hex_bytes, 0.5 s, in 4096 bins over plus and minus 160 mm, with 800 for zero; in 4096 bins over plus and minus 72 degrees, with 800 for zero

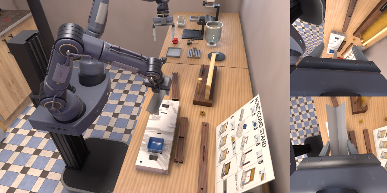R 32 707 835, 16 88 44, 94 1 -35, 52. L 69 641 1224, 0 89 -45, 100 0 0, 93. Base. Camera 981, -4 66 75, 100 6 0

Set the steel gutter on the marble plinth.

6A57F5A7F83480679890B800804802800800800270800800800
